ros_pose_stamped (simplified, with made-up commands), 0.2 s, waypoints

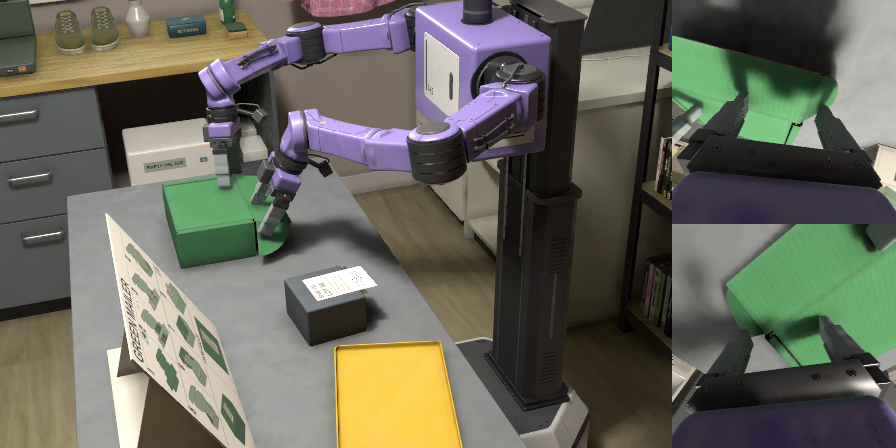R 586 -101 91, 2 16 -99, 38 91 16, 94. L 551 90 81, 45 -19 -88, 5 98 -18, 94. Base. Camera 808 1725 923, -21 -86 -47, -96 27 -5
right_pose: {position: {x: 0.5856, y: -0.1009, z: 0.0911}, orientation: {x: -0.192, y: -0.978, z: -0.083, w: 0.004}}
right_gripper: {position: 0.0940}
left_pose: {position: {x: 0.5514, y: 0.0905, z: 0.0809}, orientation: {x: 0.003, y: 0.968, z: -0.095, w: 0.231}}
left_gripper: {position: 0.0939}
base: {forward: 0.0000, left: 0.0000, turn_left: 0.000}

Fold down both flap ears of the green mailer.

right_pose: {position: {x: 0.5870, y: -0.1014, z: 0.1021}, orientation: {x: -0.188, y: -0.982, z: -0.018, w: 0.003}}
left_pose: {position: {x: 0.5526, y: 0.0891, z: 0.0827}, orientation: {x: 0.017, y: 0.969, z: -0.025, w: 0.246}}
left_gripper: {position: 0.0940}
base: {forward: -0.0001, left: 0.0000, turn_left: 0.000}
